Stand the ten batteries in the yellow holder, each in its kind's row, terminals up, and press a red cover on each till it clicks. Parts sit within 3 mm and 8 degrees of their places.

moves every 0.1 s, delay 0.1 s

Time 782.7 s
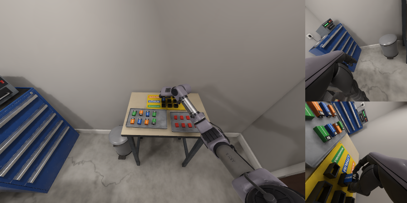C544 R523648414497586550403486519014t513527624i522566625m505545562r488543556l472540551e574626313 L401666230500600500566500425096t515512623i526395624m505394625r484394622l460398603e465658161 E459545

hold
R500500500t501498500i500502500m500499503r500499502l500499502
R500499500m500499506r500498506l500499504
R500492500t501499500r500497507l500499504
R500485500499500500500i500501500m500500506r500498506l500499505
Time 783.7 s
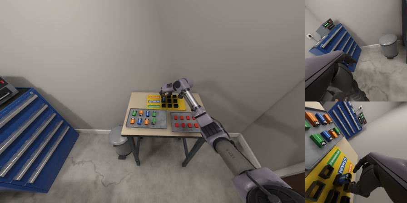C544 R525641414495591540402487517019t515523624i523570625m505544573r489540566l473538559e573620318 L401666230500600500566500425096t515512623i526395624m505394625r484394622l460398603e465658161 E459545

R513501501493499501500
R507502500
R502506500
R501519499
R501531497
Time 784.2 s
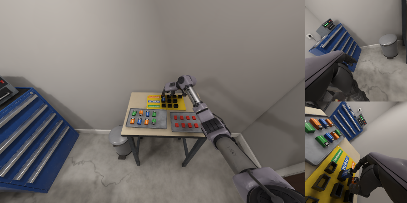C544 R529643415493594533402487517019t515523624i523570625m505544574r489540566l473538559e573616320 L401666230500600500566500425096t515512623i526395624m505394625r484394622l460398603e465658161 E459545

R501528496499500500500i500501501
R500520495i500503502
hold
Ri500503502
R502516495
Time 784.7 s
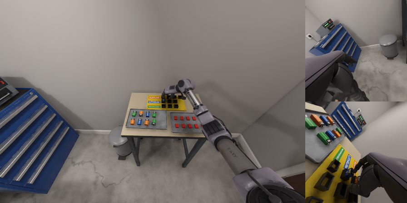C544 R529648414491594534403484517018t515523624i522569625m505544574r489540566l473538559e575618318 L401666230500600500566500425096t515512623i526395624m505394625r484394622l460398603e465658160 E459545

Ri500503502
R501515495
R501507497i500503502
R500499497498500497500
R495494494497501497500
R488492488494502498500
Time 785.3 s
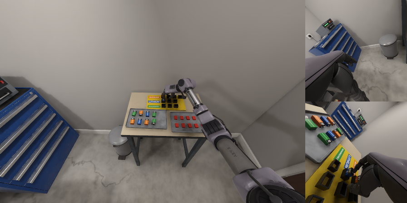C544 R530647414492594532403485517020t515523624i523571627m505544574r489540566l473538559e574617319 L401666230500600500566500425096t515512623i526395624m505394625r484394622l460398603e465658161 E459545

R480495479492503499500i500499499
R473501471490504499500i500498499
R468506464488504499500
R466507462487504500500
R467509464487504500500
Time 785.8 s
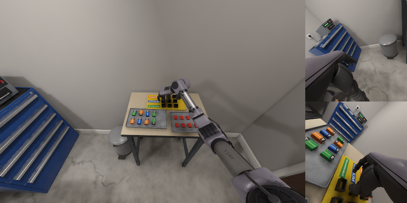C544 R518646401495598517403491525019t515523624i523570626m505544574r489540566l473538559e570623316 L401666230500600500566500425096t515512623i526395624m505394625r484394622l460398603e465658161 E459545

R471511468488504499500
R479513477491503499500
R487512486494502500500
R495507494496501500500
hold
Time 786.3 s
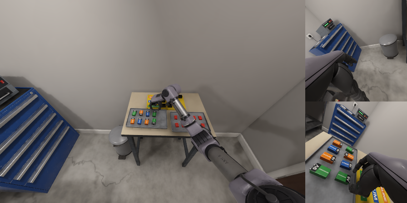C544 R505652385496600499405497532019t515523624i523570626m505544574r489540566l473538559e562630311 L401666230500600500566500425096t515512623i526395624m505394625r484394622l460398603e465658161 E459545

R500500500
hold
R500501500
R500506500
R499510500500499501500
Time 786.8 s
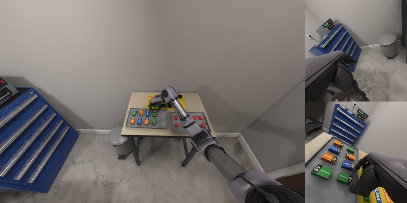C544 R504653385497600497405498532019t515523624i523570626m505544574r489540566l473538559e562630311 L401666230500600500566500425096t515512623i526395624m505394625r484394622l460398603e465658161 E459545

R499513500
R500513500
R500510500
R500505500i500497500
Rt500504501i499494500
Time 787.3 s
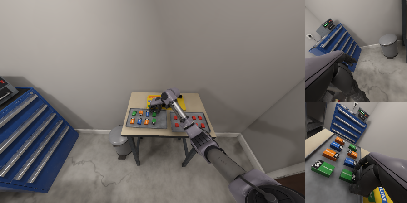C544 R504659385496600497405497531019t515523624i522570626m505544574r489540566l473538559e561632310 L401666230500600500566500425096t515512623i526395624m505394625r484394622l460398603e465658161 E459545

Ri499494500
Rt500504500i499494499
Rt500506500i499494500
Rt500503499i500497499
R500499500r500500499l500500499
R500493499m500500499
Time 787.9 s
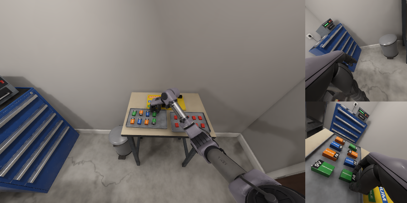C544 R504659385496600497405497532012t515526625i522563626m505544574r489540566l473538559e561632310 L401666230500600500566500425096t515512623i526395624m505394625r484394622l460398603e465658161 E459545

R500485497501500500500
R499482495503500499500
R499484493507500499500
R498489490515500498500
R498496488523500497500
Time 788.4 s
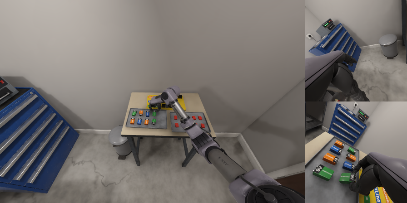C544 R504652383497600503405496531013t515526624i522564626m505544573r489540565l473538558e563633309 L401666230500600500566500425096t515512623i526395624m505394625r484394622l460398603e465658161 E459545

R498500487526500496500
R498502488526500496500
R499503491519500497500
R499504492510500498500
R499504493499500500500
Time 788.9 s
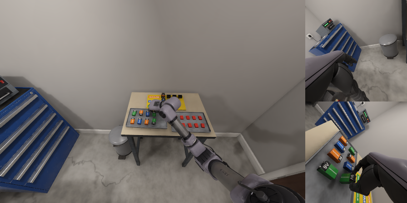C544 R503651378503589545405489528012t514527624i522564626m505544573r489540565l473538558e566646292 L401666230500600500566500425096t515512623i526395624m505394625r484394622l460398603e465658161 E459545

R499503493492500501500
R500501496
hold
R500500499499500500500
hold
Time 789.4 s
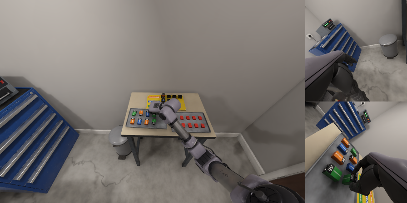C544 R503652376502592540405490529012t514527624i522564625m505544573r489540565l473538558e566646293 L401666230500600500566500425096t515512623i526395624m505394625r484394622l460398603e465658161 E459545

hold
R502493503t502504499i500496499
R506485508498499501500t502511498i499489497m500500498r500500498l500500499
R513481518497499501500t503519495i499482494m500500497r500500497l500500497
R521482528495498501500t503524493i498478491m500500497
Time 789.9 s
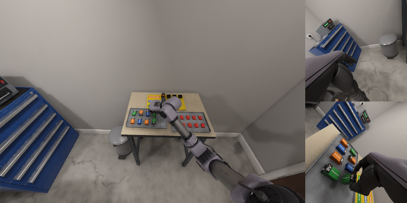C544 R504649377502592538405490529012t515527624i522563625m505544572r489540564l473538558e568644296 L401666230500600500566500425096t515512623i526395624m505394625r484394622l460398603e465658161 E459545

R527484534494498502500i498478491m500500497r500500497
R530487537495498502500m500500497r500500497l500500498
R528492535495498502500m500500497l500500498
R524496531495499502500i498477491m500500497r500501497l500501498
R516501521496499501500
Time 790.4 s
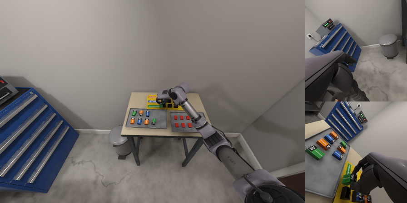C544 R517642394498596529404490526010t513529624i522563625m505544567r489540560l473538554e578628311 L401666230500600500566500425096t515512623i526395624m505394625r484394622l460398603e465658161 E459545

R510505513m500500497r500501498l500501498
R504505506499500500500
Rm500501498r500501499l500501498
hold
hold
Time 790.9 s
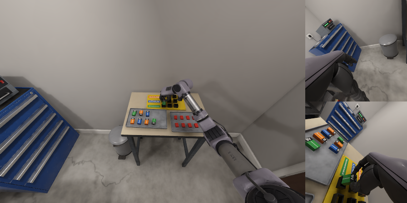C544 R522643401496597525404490526010t513528624i522562626m505545563r488542557l472539551e577623315 L401666230500600500566500425096t515512623i526395624m505394625r484394622l460398603e465658161 E459545

R500503500504499500500
R501506501507499501500t506523492r500501499l500501500
R501507503
R501507505502500500500
R499504502506500500500
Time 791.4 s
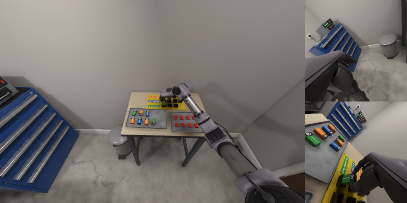C544 R523645402496595531404488524010t514529624i522562626m505545563r488543556l472540551e579625313 L401666230500600500566500425096t515512623i526395624m505394625r484394622l460398603e464658161 E459545

R499502496511500500500
R501504491514500499500
R501505491513500500500
R500506494508500500500
R501507497
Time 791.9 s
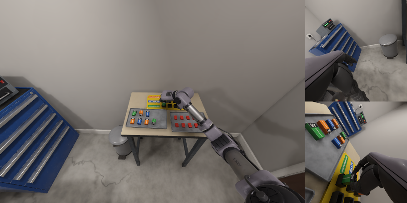C544 R523646400496587549404484521010t514529624i522563626m505545563r488543556l472540551e586630307 L401666230500600500566500425096t515512623i526395624m505394625r484394622l460398603e465658161 E459545

R501507499
hold
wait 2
Rt504511497i499488496
Rt501500500i500499500
Rt500499500i500501500
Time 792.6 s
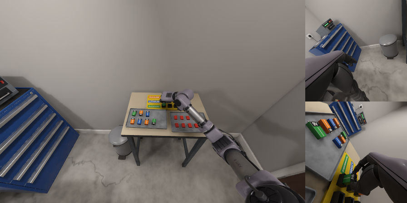C544 R523647400496586551404483521010t513529624i522563626m505545563r488543556l472540551e588630305 L401666230500600500566500425096t515512623i526395624m505394625r484394622l460398603e465658161 E459545

hold
Rt500499500i500500499
Rt500499500
Rt500495500i500504500m500500501
Rt501495500i501506500m500499505r500498505l500498504
